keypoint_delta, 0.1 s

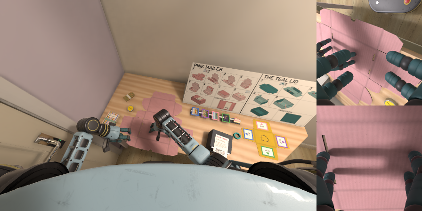R 14 749 235, -2 100 -1, -98 -2 22, 112, tips 19 -66 131, 19 66 131, -19 66 131, -19 -66 131. L -178 648 167, 50 87 0, -87 50 0, 45, tips 19 29 114, 19 -32 117, -19 -32 117, -19 32 117. Base. Head 0 60. Camera 775, 0 87 50, 100 0 0

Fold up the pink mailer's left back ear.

R494513501504498501504503503t500500500i500500500m500500500r500500500 L500500500512493500487507500t500492495i500508492m500508492r500491492 B500500500
